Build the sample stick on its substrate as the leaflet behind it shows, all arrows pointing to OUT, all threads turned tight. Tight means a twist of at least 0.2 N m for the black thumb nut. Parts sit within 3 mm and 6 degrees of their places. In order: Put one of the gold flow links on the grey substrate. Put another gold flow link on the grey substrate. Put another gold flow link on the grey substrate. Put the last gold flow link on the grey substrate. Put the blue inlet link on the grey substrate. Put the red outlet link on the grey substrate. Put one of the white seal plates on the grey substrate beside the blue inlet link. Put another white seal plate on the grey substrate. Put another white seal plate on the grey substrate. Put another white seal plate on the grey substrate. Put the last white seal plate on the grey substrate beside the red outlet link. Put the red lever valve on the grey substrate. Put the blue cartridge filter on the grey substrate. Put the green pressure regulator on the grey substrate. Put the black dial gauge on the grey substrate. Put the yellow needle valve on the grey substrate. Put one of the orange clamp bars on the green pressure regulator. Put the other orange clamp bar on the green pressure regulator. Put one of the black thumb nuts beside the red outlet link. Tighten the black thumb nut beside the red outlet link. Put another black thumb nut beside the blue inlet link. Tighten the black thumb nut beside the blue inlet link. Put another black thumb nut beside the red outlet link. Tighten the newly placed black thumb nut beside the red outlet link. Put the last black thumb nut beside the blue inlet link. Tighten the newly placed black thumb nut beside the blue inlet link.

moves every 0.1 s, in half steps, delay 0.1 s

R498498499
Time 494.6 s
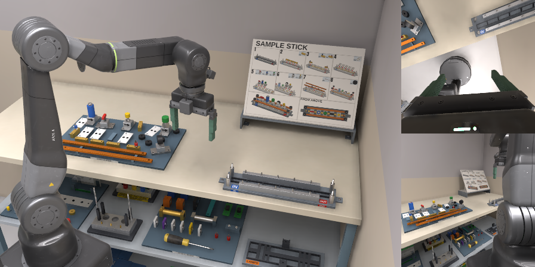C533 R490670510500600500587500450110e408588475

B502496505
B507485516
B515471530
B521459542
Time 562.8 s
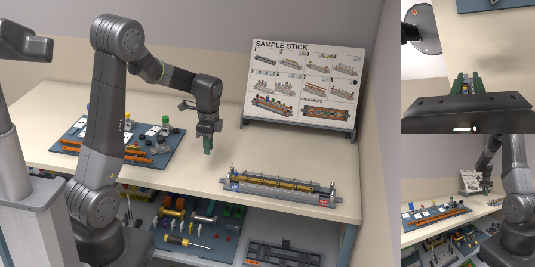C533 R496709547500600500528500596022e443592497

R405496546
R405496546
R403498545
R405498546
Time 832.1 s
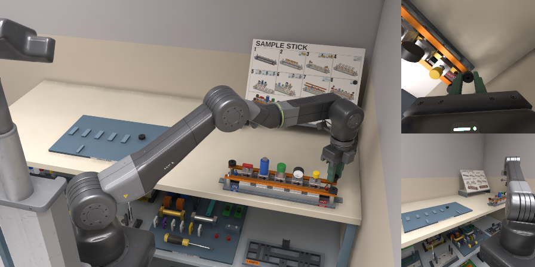C533 R601720518499600500581500558025e512644501

hold
hold
R498502499501546498500
R498502499501594498500
R498502499500610500500
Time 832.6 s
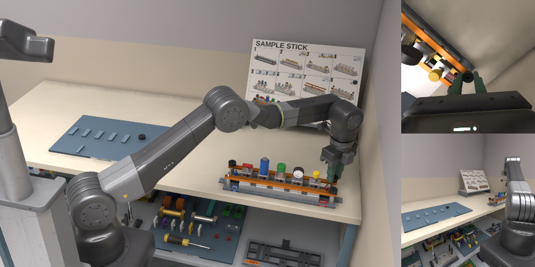C533 R601720518500600500589500546025e512644501

R499502497500610500500
R499502497500610500500
R499502497500610500500
R499502497500610500500
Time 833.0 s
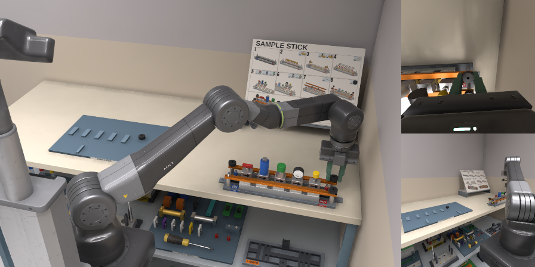C533 R601720518500600500594500466025e512644501

R498502499500612500500
R498502499500612500500
R498502499500610500500
R498502499500610500500
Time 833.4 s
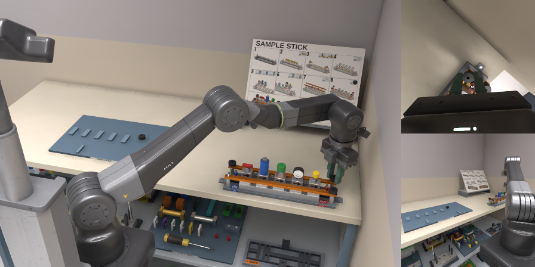C533 R601721518500600500528500404025e511644501

R498502499500612500500
R498502499500612500500
R498502499500610500500
R498502499500610500500
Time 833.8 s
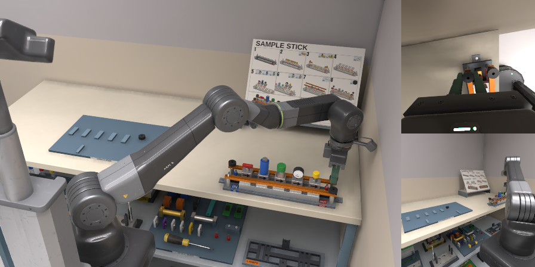C533 R601721518500600500447500415025e511644501

R498502499500610500500
R498502499500610500500
R501502498500612500500
R501502498500612500500
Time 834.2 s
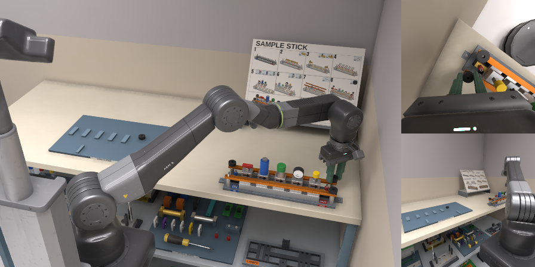C533 R601721518500600500404500472025e511644501

R501502498500610500500
R501502498500610500500
R501502498500606500500
R501502498501578498500
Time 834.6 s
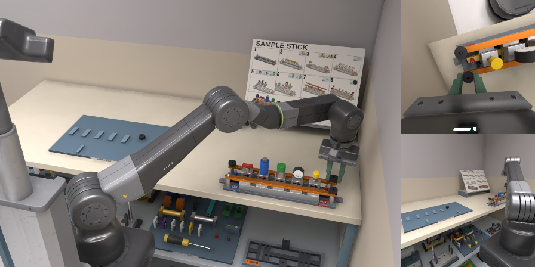C533 R601721518500600500420500561025e512645501

R501502498501544498500
R501502498500520500500
hold
hold
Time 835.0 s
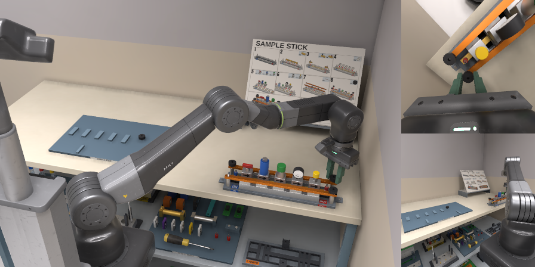C533 R601721518500600500441500581025e512645501

R501502498501502498510
R501502498501502498506
hold
hold
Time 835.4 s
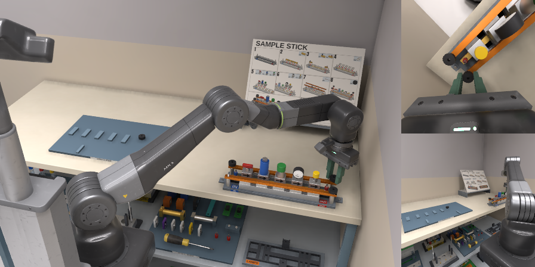C533 R601721518500600500442500582025e512644501

R498498499500492500500
R496494500500454500500
R497496498501412498500
R498498499501394498500
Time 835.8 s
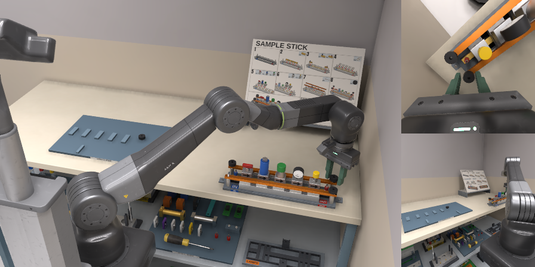C533 R601721518500600500424500565035e512644501

R498496499500392500500
R497498498500392500500
R497498498500390500500
R497496498500390500500
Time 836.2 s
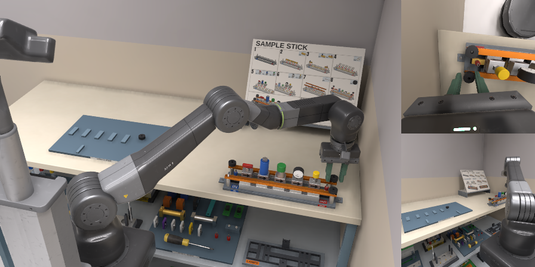C533 R601721518500600500401500488031e512644501

R498498499500392500500
R498498499500392500500
R497498498500390500500
R497498498500390500500
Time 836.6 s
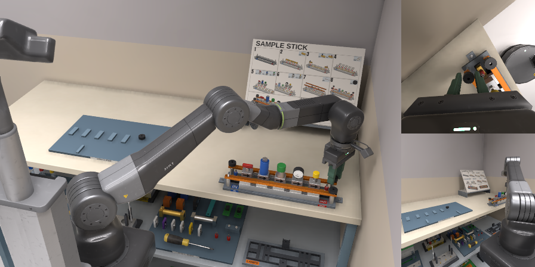C533 R601721518500600500434500425031e512645501

R498498499500392500500
R498498499500392500500
R498498499500390500500
R497496498501390498500
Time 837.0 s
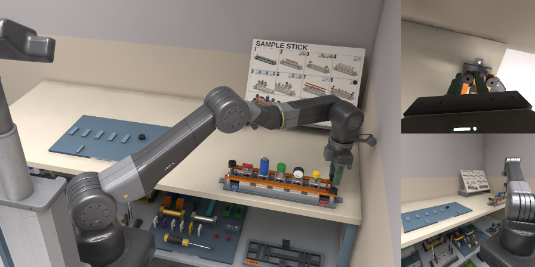C533 R601721518500600500522500402031e512645501

R497496498501390498500
R497496498500392500500
R497500501500392500500
R497500501500390500500
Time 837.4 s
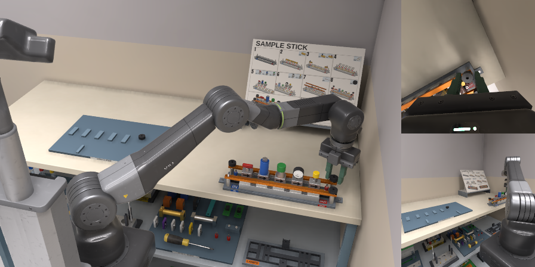C533 R601721518500600500587500451031e512645501

R497496498498390499500
R497496498501392498500
R498496499500396500500
R499498497500424500500
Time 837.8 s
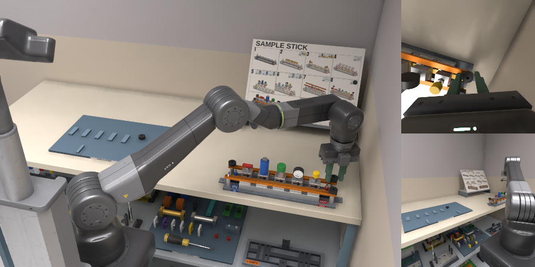C533 R601721518500600500595500531031e512644501

R498500499500458500500
R497498498501482498500
R496498500501494498500
hold
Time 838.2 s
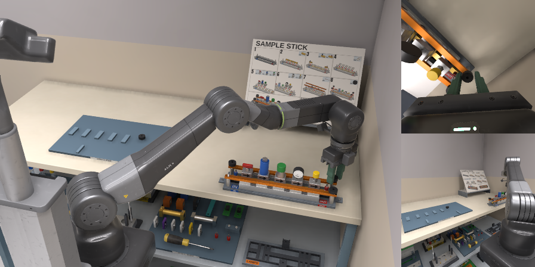C533 R601721518500600500582500558031e511644501

R498498499500500500482
hold
hold
hold
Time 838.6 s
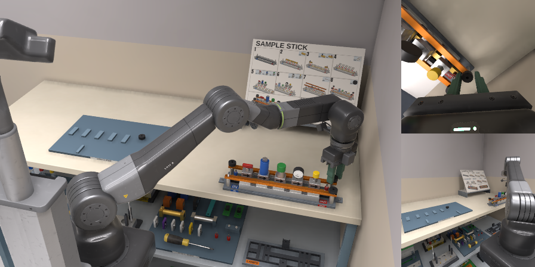C533 R601721518500600500581500558031e512644501

hold
hold
hold
hold
R498498499500546500500
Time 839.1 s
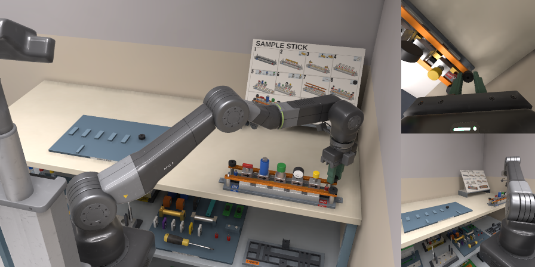C533 R601721518500600500581500558025e512644501

R498498499500594500500
R500498500500610500500
R500498500500610500500
R500498500500610500500
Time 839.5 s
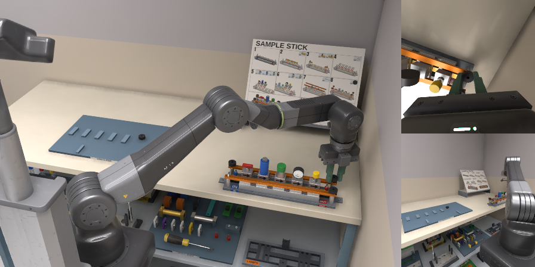C533 R601721518500600500600500496025e512644501

R500498500500610500500
R500498500500610500500
R502498501500612500500
R503498499500612500500
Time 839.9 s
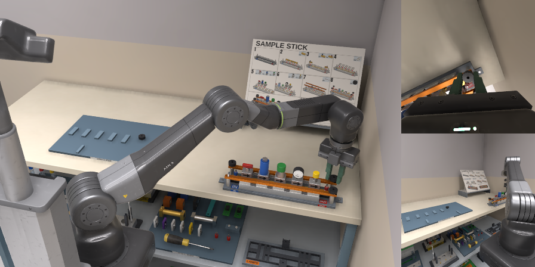C533 R601721518500600500572500431025e512644501

R503498499501610498500
R503498499501610498500
R503498499499612497500
R503498499499612497500
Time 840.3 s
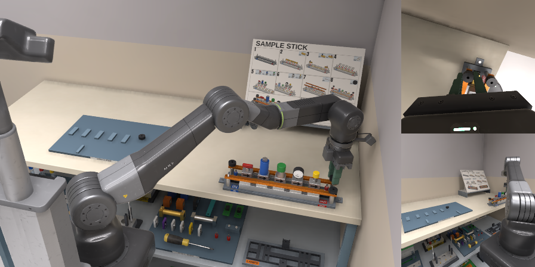C533 R601721518499600500497500400025e512645501

R502498497499610497500
R502498497498610499500
R502498497498612499500
R502498497498612499500
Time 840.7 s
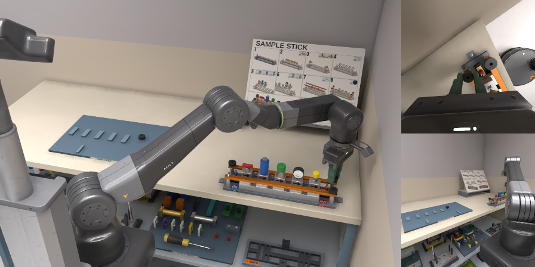C533 R601721518499600500417500444025e512645501

R502498497498610499500
R500498496498610499500
R500498496498612499500
R500498496500612500500
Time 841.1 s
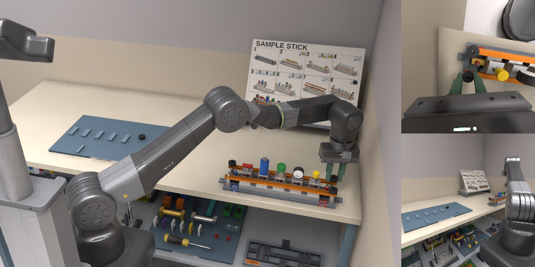C533 R601721518500600500403500523025e512644501

R500498496500606500500
R500498496500576500500
R499498497500544500510
R499498497500522500506
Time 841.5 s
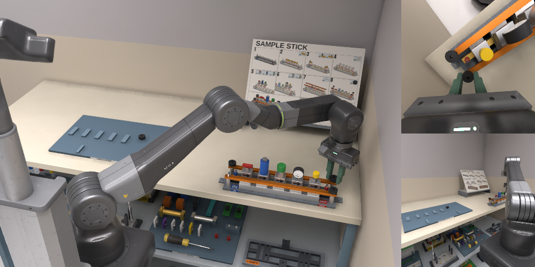C533 R601721518500600500435500576025e512644501

hold
hold
hold
R497496498
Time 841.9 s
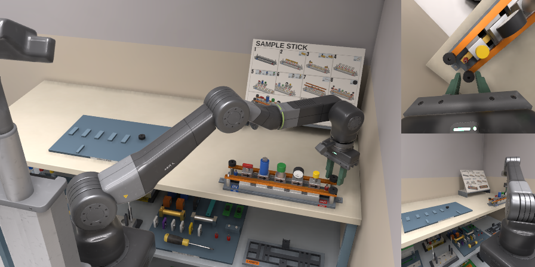C533 R602721518500600500442500582031e512645501

hold
hold
hold
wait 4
R494498499
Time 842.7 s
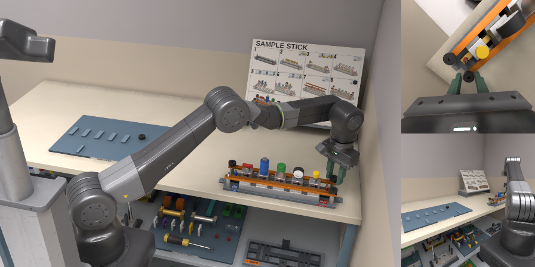C533 R601721518500600500442500582031e512644501

hold
R496496500
hold
hold
R497498498500454500500
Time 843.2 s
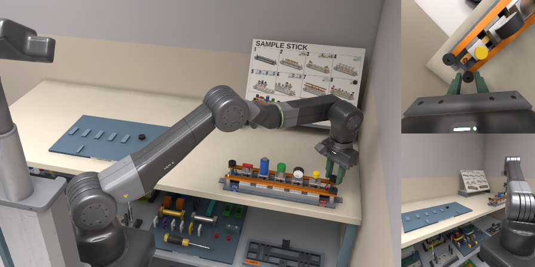C533 R601721518500600500442500582031e511644501

R497498498500408500500
R498498499500392500500
R498498499500390500500
R497498498501390498500
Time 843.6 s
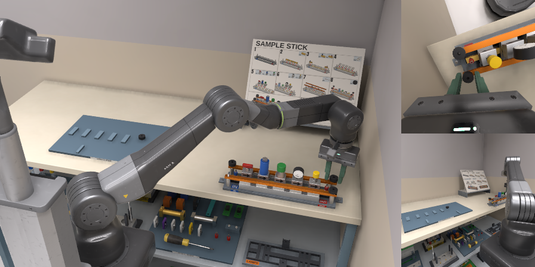C533 R601721518500600500404500529031e512644501

R497498498501392498500
R497498498500392500500
R498498499500390500500
R498498499500390500500
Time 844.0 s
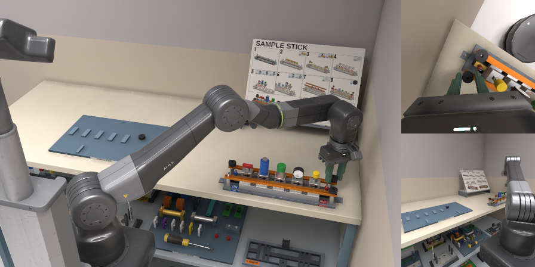C533 R601721518500600500409500458031e511644501

R498498499500392500500
R496498500500392500500
R496498500500390500500
R498496499500390500500
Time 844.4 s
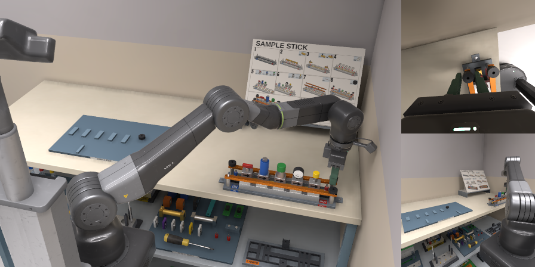C533 R601721518500600500481500402031e511644501

R498498499500392500500
R497498498501392498500
R497498498501390498500
R497496498500390500500
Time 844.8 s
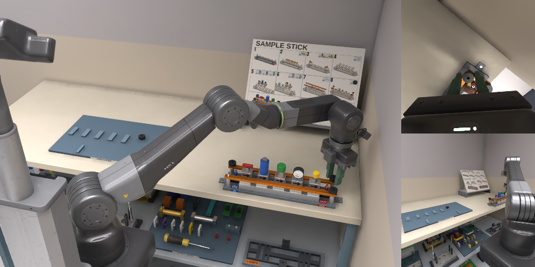C533 R601721518500600500560500420031e511643501

R498498499500392500500
R498498499500392500500
R498498499500390500500
R497498498500390500500
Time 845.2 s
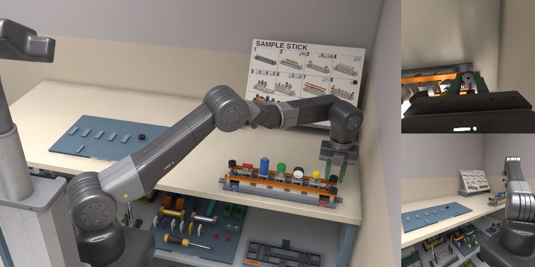C533 R601721518500600500598500480031e511644501

R497498498501396498500
R498496499501424498500
R498498499500458500500
R498498499500482500500
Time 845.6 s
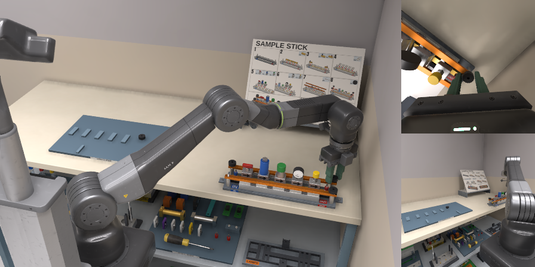C533 R601721518500600500586500551031e511644501

R497498498
hold
R497498498500500500482
R498498499
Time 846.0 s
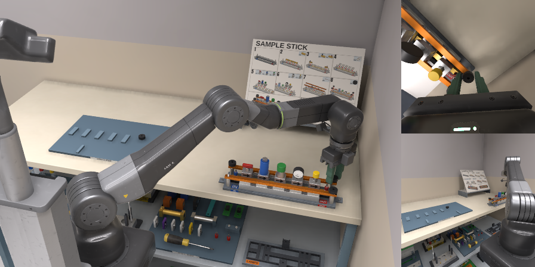C533 R601721518500600500582500558031e511644501

hold
hold
hold
hold
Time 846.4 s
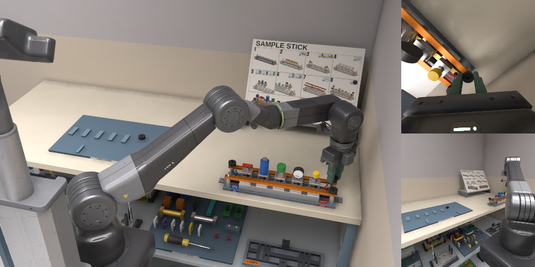C533 R601721518500600500582500558025e512644501

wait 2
R497498498500546500500
R497498498500592500500
R497498498500608500500
R497498498500610500500
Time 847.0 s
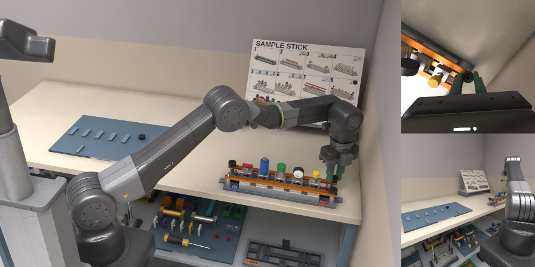C533 R601721518500600500599500517025e511644501

R497498498500610500500
R497498498500608500500
R497498498500608500500
R497498498500610500500
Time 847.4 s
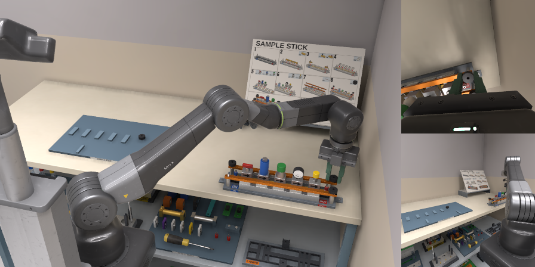C533 R601721518500600501579500438025e511644500

R497498498499610502500
R497498498499610502500
R497498498500610500500
R497498498500608500500
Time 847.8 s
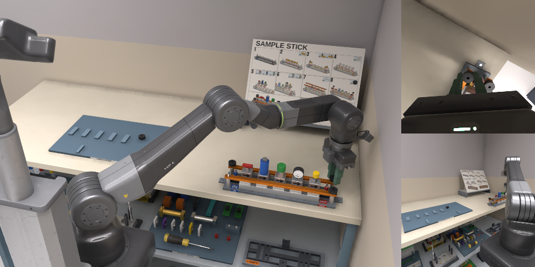C533 R601721518500600500506500400025e511644501

R497498498500608500500
R497498498500610500500
R497498498500610500500
R497498498500608500500
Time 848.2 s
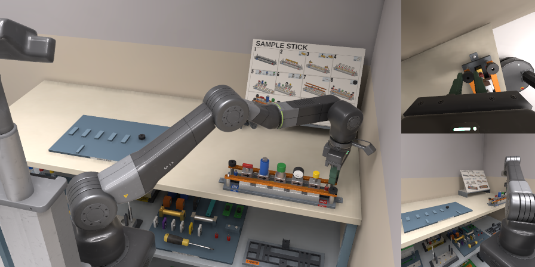C533 R601721518500600500438500421025e511644501

R497498498500608500500
R497498498500610500500
R497498498500610500500
R497498498500610500500
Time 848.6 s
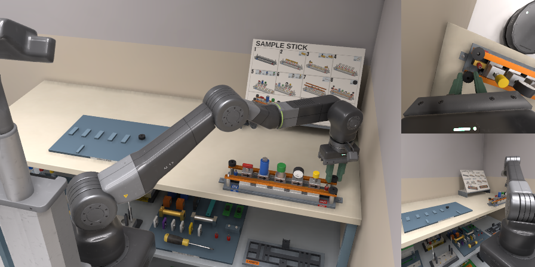C533 R601721518500600500400500504025e511644501

R497498498500610500500
R497498498500604500500
R497498498500574500500
R497498498500542500510
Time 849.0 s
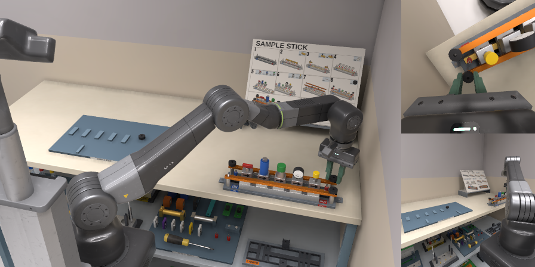C533 R601721518500600500427500568025e511644501

R497498498500520500506
hold
hold
hold
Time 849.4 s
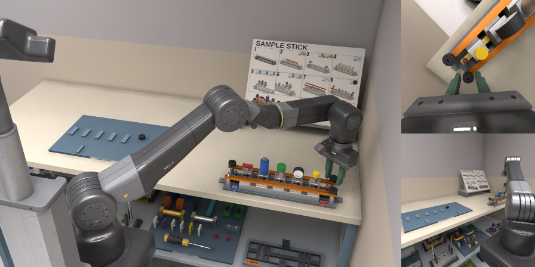C533 R601721518500600500442500582035e511644501

hold
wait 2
R498498499500454500500
R498498499500408500500
R497498501500392500500
